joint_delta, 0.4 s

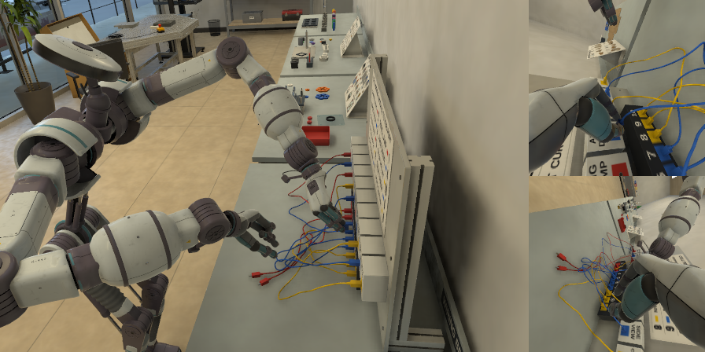R joints 101 77 -81 117 103 -36 -71, 687 -294 1078, 64 4 -77, 1 100 6, 9, tips 21 37 153, 23 79 155, 9 54 93. L joints 135 13 -134 85 66 -3 4, 875 -123 1036, 64 -4 -77, 0 100 -5, 1, tips 21 -44 153, 24 -74 155, 9 -56 78. Torso joints 481. Base. Camera 837 -1181 1830, -15 85 -50, 99 14 -6

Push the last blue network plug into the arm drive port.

R500501500500501500499501t500500500i500500500m500500500 L458533569497467454503499t503487497i502513496m500500501 B500500500
